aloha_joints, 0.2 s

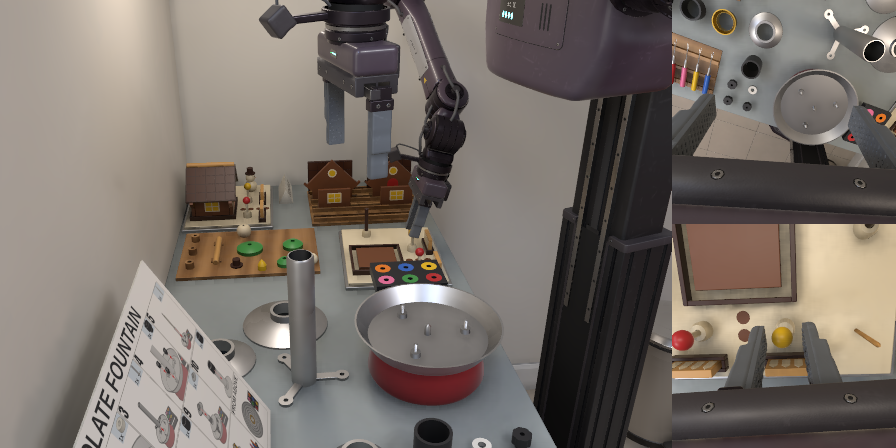R joints 5 78 -96 125 25 -48 89, 151 -279 67, 26 -5 -96, -27 -96 -2, 29. L joints 130 34 -123 106 -73 29 156, 474 169 427, 0 0 -100, 0 -100 0, 110. Torso joints 866. Base. Camera 741 804 665, -32 -84 -43, -93 36 0
[2.275, 0.600, -2.154, 1.843, -1.276, 0.504, 2.719, 1.00, 0.079, 1.357, -1.677, 2.181, 0.436, -0.832, 1.547, 0.26, 0.866, 0.000, 0.000, 0.000]

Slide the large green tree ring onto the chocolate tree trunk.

[2.275, 0.600, -2.155, 1.843, -1.276, 0.504, 2.719, 1.00, 0.080, 1.414, -1.668, 2.253, 0.430, -0.846, 1.540, 0.26, 0.867, 0.000, 0.000, 0.000]
